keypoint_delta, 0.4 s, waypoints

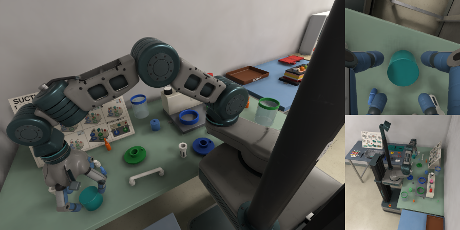R -310 450 263, 0 100 0, -100 0 3, 82, tips 0 -50 157, 50 0 157, 0 50 157, -50 0 157. Base. Camera 534, -5 59 81, 100 9 0

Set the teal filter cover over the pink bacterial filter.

R499511500490501500509500500t500505500i495500500m500495500r505500500 B500500500
